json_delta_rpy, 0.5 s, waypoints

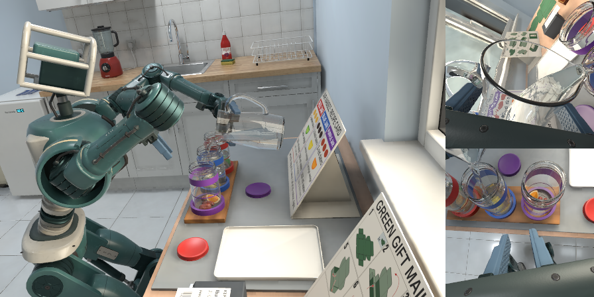R 295 -69 202, 47 -6 -88, -12 -99 0, 31. L 516 -56 234, 2 -99 -14, -22 13 -97, 101. Base. Camera 265 -1125 637, 17 90 -39, 96 -24 -12

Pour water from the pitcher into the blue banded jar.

{"right": {"position": {"x": -0.7, "y": 0.1, "z": 0.4}, "rotation": {"roll": 0.0, "pitch": -0.1, "yaw": 0.0}}, "left": {"position": {"x": 4.0, "y": -1.4, "z": -4.5}, "rotation": {"roll": 1.0, "pitch": 4.7, "yaw": 0.0}, "grip": 0.83}, "base": {"forward": -0.2, "left": 0.0, "turn_left": 0.0}}
